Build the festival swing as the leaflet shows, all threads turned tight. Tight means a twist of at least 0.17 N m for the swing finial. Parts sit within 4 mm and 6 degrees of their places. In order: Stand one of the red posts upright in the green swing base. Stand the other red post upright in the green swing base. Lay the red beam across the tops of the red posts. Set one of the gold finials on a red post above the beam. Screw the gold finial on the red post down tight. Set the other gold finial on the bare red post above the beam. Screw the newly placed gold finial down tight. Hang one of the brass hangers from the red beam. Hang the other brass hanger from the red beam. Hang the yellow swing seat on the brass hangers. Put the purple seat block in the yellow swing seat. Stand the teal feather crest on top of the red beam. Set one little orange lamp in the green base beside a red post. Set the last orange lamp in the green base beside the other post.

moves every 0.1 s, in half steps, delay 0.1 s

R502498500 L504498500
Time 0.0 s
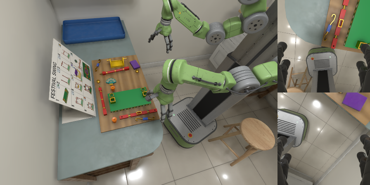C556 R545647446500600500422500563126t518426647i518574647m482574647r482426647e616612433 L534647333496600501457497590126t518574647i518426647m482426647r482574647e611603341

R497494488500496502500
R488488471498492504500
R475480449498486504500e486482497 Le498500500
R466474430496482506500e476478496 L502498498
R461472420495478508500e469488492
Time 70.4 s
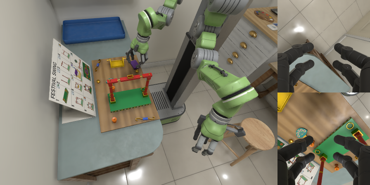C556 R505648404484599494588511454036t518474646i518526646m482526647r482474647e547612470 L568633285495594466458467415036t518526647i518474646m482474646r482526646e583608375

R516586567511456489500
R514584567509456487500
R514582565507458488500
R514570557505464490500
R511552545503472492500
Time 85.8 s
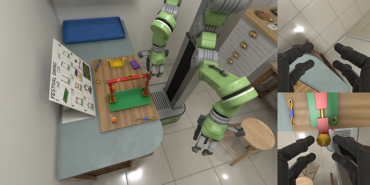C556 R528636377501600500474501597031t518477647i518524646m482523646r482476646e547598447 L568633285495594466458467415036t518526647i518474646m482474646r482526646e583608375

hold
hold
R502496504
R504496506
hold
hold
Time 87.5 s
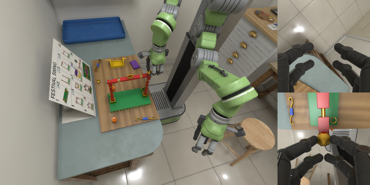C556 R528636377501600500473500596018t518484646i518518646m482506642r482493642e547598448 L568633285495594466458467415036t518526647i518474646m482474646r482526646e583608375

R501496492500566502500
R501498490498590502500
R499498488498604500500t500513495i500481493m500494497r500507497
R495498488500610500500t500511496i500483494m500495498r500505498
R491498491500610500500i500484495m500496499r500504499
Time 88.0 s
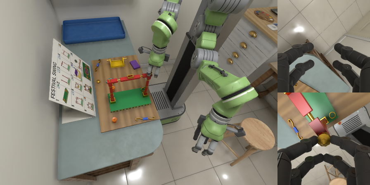C556 R528636374500600499538500592017t518484646i518518646m482505642r482493642e547594446 L568633285495594466458467415036t518526647i518474646m482474646r482526646e583608375

R488498493500610500500t500510496i500485495m500497499r500503499
R486498495500610500500t501509496i500486495m500498499r500502499
R486498497498610500500t501508497i500487495m500499499r500501499
R486498501498610500500i500488496m500500499r500501500
R486498507500610500500t500508497m500499500r500501500
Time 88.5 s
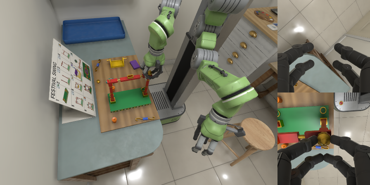C556 R524636371500600499599500513018t519484646i518518646m482506643r482493643e546587445 L568633285495594466458467415036t518526647i518474646m482474646r482526646e583608375

R487498511500610500500e494492498
R487498511500610500500t500509497i500487495r500502499e494502500
R489498513500610500500e496504500
R493498516500610500500e496500504
R495498518500610500500t500508497i500489496m500500499r500501500e499502508
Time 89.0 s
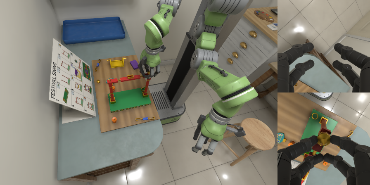C556 R520636373499600500561500421018t518483647i518518646m482506643r482492643e544585446 L568632285495594466458467415036t518526647i518474646m482474646r482526646e583608374

R497498520500610500500r500500499e501496512 Le500502498
R501498520500610500500t500507497m500501500r500499500e503500512
R505498520500610500500t500508497m500499500r500500499
R509498517500612500500t500509496i500487495m500498499r500502499e505498512
R513498515500612500500t500510496i500485494m500496498r500504498e505506510
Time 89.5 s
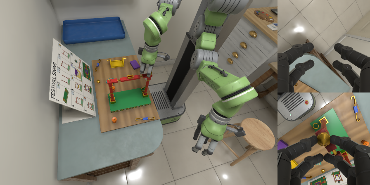C556 R520636377500600500463500407018t518483646i518518646m482507643r482492643e545584450 L568633285495594466458467415036t518526647i518474646m482474646r482526646e583609374

R515498513500610500500t500511496e506506508
R517498511500610500500i500484494m500495498r500505498e506500508
R518498507498610500500t500512496i500483494e506502506
R518498505498610500500e506502504
R516498503500600498500t500511496i500484494r500504499e504502500
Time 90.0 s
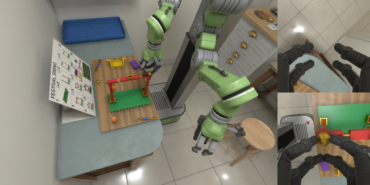C556 R523636380500600500401500486018t518484646i518517646m482506642r482493642e547586453 L568633285495594466458467415036t518526647i518474646m482474646r482526646e583609374

R512498501500580498500t500510496i500485494m500497499r500503499e504496498
R508498499500552500500t500509497i500486495m500498500r500502500
Rt500508497i500487495m500499500r500501500
R502498504500504500500i500488496m500499500
R502498504t500507497i500489496m500501500r500499500
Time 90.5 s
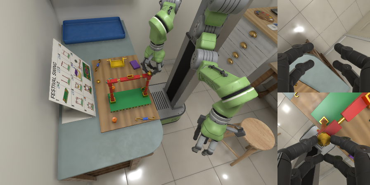C556 R526636379501600500411500546018t518484647i518518646m482506643r482493643e547585453 L568633285495594466458467415036t518526647i518474646m482474646r482526646e583608374

Ri500490496
Rt500506498i500491497m500501500
Rt500503499i500496499
Rt500500501i500500501m500499500
Rt500499500i500501500m500501500r500499500
Rt500499499i500501499r500498500
Rt500498499i500502499m500503500r500497500
Rt500496500i500504500m500504501r500496501
Rt500495500i500506500m500511502r500490502
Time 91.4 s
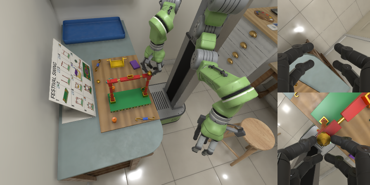C556 R526636380501600500411500546023t518481647i518520646m482509643r482490643e547585453 L568633285495594466458467415036t518526647i518474646m482474646r482526646e583608374

Ri500503500m500512502r500489502
Rm500510502r500491502
Rm500506502
R498498504500482500500r500497501
R494496506500456500500m500502501
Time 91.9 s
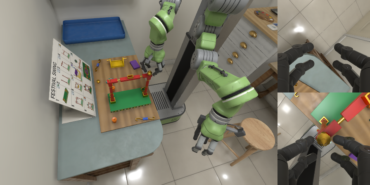C556 R526636380501600500411500546032t518476647i518524647m482522646r482478646e547585453 L568633285495594466458467415036t518526647i518474646m482474646r482526646e583609374

R490496505500428500500 Le500494500
R486498503500404500500t501500500m500501500
R486498501498392500500
R486498499498388500500e491526489 Le500498498
R486498495500388502500
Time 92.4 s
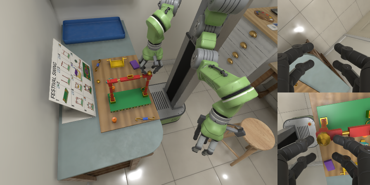C556 R523635380501600500403501475032t519476647i518524647m482524647r482477646e546588452 L568633285495594466458467415036t518526647i518474646m482474646r482526646e583608375

R488498493500388502500
R491498489500388500500
R495500488500388500500
R499498486500388500500
R503498486500388500500e497502484
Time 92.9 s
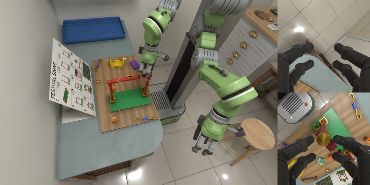C556 R520635377500600500474500403032t519476647i518524647m482524647r482477646e544593447 L568633285495594466458467415036t518526647i518474646m482474646r482526646e583608375

R505498488500388500500
R507498488500388500500e501500488
R511498489498388500500
R514498493498390500500
R516500495500390502500e505504492
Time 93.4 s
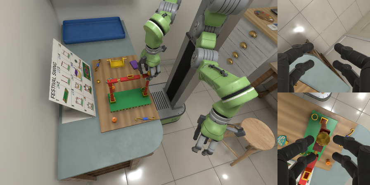C556 R521635372500600500572500431032t519476647i518524647m482524647r482477646e544594443 L568633285495594466458467415036t518526647i518474646m482474646r482526646e583608375

R518498497500388502500e508498494
R520498501500388500500e508500499
R518500505500388500500e508500501
R517498509500388500500e506496508 Le500500498
R517498513500388500500e507498510 Le500504498
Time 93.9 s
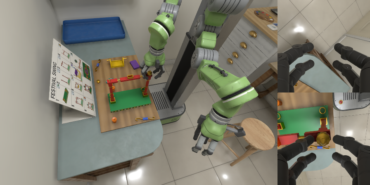C556 R525635371499600500596501529032t519476647i518524647m482524647r482477646e546595443 L568633285495594466458467415036t518526647i518474646m482474646r482526646e583607375

R515500515500388500500
R511500515500390500500
R507500516500404500500
R505502514500424500500
R503502510500454500500
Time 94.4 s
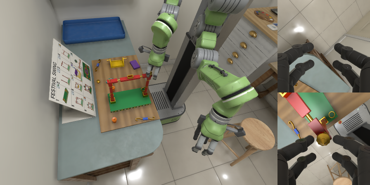C556 R528635374500600499526501596032t519476647i518524647m482524647r482477646e547597446 L568633285495594466458467415036t518526647i518474646m482474646r482526646e583608375

R500500506500482500500
hold
hold
Rt500501500i500499500m500499500
Rt500505500i500495500m500495500r500504500
hold
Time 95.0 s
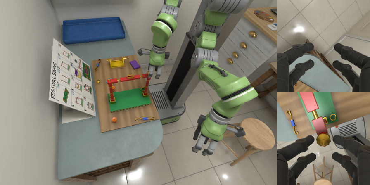C556 R528636375500600500506500600031t519477647i518524647m482523647r482477646e547599446 L568633285495594466458467415036t518526647i518474646m482474646r482526646e583608375

Rt500505500i500495500m500495500r500504500
Rt500505500i500495500m500495500r500504500
Rt499500500i500499500r500504500
Rt500502499i500497499m500497499r500502500
Rt500508497i500489496m500491496r500508497
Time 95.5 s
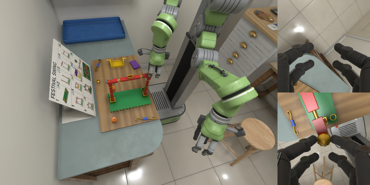C556 R528636375500600500506500600023t518481647i518520647m482516647r482483646e547599446 L568633285495594466458467415036t518526647i518474646m482474646r482526646e583608375

Rt500513495i500482493m500485493r500514494
Rt500514494i500480492m500484493r500516493
Rt500515494i500479491
R502498500500518500500t500514495i500480492m500493497r500507497
R502496496500544500500t500509497i500486495m500499500r500501500
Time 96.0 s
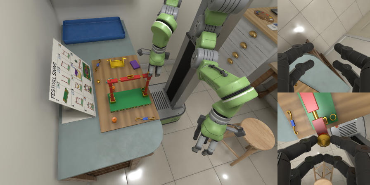C556 R528636375500600500508500600019t519483646i518518646m482505642r482493642e547599446 L568633285495594466458467415036t518526647i518474646m482474646r482526646e583608375

R497496492500574500500t500506498i500490497m500503502r500497502
R495498490500596500500
R491498491498608500500t500508497i500489496m500500501r500499500
R489498491498612502500t500509497i500487496m500498499r500503499
R488498493500612500500t500510497i500485495m500496498r500504498
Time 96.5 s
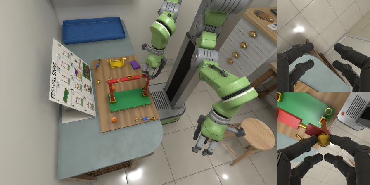C556 R527636372500600499578500563020t518483646i518518646m482507644r482491644e546594445 L568633285495594466458467415036t518526647i518474646m482474646r482526646e583608375

R486498497500610500500t500511496i500484494m500495497r500505498
R484498501500610500500t500512496i500483494m500495498r500505498
R484498505500612500500
R487498509498612500500t500511496i499484494r500504498
R487498511498612500500t500510496i499485495m500497499r500502499
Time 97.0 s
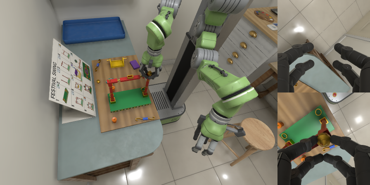C556 R522636372499600500588500453019t518483647i518518647m482505643r482493643e545586445 L568633285495594466458467415036t518526647i518474646m482474646r482526646e583608375

R489498515500612500500t500509496i499486495m500499499
R491498517500610500500t500508497i499487496m500499500r500501500e497490508
R495498518500612500500i499487496e499502510
R499498520500612500500t500509497i499486495m500498499r500502499e501506510
R501498520500612500500i499486495e503506512
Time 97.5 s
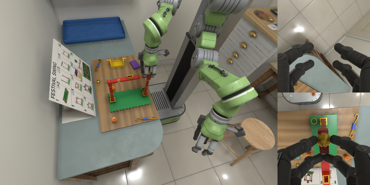C556 R519636375499600500513500401019t518483647i518518647m482506643r482492643e544584447 L568633285495594466458467415036t518526647i518474646m482474646r482526646e583608375

R505498520500612500500i499487495m500499499r500501499e503502512
R509498517500610500500e505502512
R513498517500612500500e505502512
R515498515500612500500i499486495m500498499r500502499e507502510
R517498511500612500500t501510496i499486495m500497499r500503499e506504508
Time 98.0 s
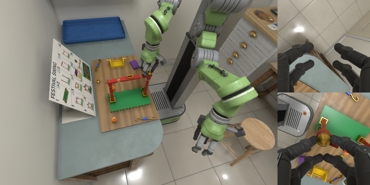C556 R521636379500600501420500440019t518483647i518518647m482506643r482492643e545585451 L568632285495594466458467415036t518526647i518474646m482474646r482526646e583607375

R516498507500612500500i499485495e506502506
R518498503498612498500i498485495e506502504
R516498501498596498500i498485495e506494502 Le500502498
R514498501500576500500i498486495e504498498
R508498501500546500500i498486495m500498499e502504496
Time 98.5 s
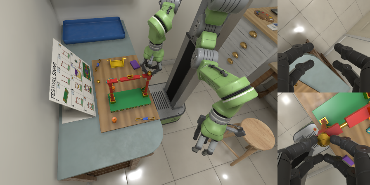C556 R525636380501600500405501532019t519483647i518518647m482506643r482492643e547585453 L568633285495594466458467415036t518526647i518474646m482474646r482526646e583608375

R504498502500518500500i498486495r500502499
Ri498486495
Ri498486495
Rt500508497i499487495
Rt500504499i499494499m500499500r500501500
Rt500499500i500501500m500501500r500499500
hold
Rt500499500i500502500m500502500r500498500
Rt500498500i500502500m500503500r500497500
